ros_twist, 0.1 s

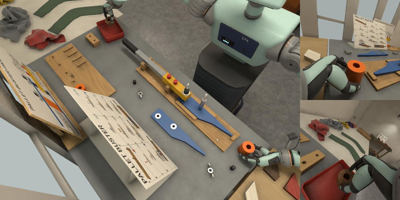R 395 -606 939, 16 -2 -99, -10 -100 0, 25, tips 12 12 104, 12 61 105, 6 38 53. L 487 309 870, -7 -82 -57, -100 9 0, 26, tips 12 -13 104, 12 -65 105, 5 -38 53. Base. Camera 898 191 1669, -35 -35 -87, -69 73 -1

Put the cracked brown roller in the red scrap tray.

right_twist: {linear: {x: 0.017, y: -0.009, z: -0.056}, angular: {x: 0.00, y: 0.00, z: 0.00}}
right_gripper: {position: 0.010}
right_thumb: {thumb_x: 0.000, thumb_y: 0.000, thumb_z: 0.000}
right_index: {index_x: 0.000, index_y: 0.000, index_z: 0.000}
right_middle: {middle_x: 0.000, middle_y: 0.000, middle_z: 0.000}
left_twist: {linear: {x: 0.000, y: 0.000, z: 0.000}, angular: {x: 0.00, y: 0.00, z: 0.00}}
left_gripper: {position: 0.011}
left_thumb: {thumb_x: 0.000, thumb_y: 0.000, thumb_z: 0.000}
left_index: {index_x: 0.000, index_y: 0.000, index_z: 0.000}
left_middle: {middle_x: 0.000, middle_y: 0.000, middle_z: 0.000}
cmd_vel: {linear: {x: 0.000, y: 0.000}, angular: {z: 0.00}}
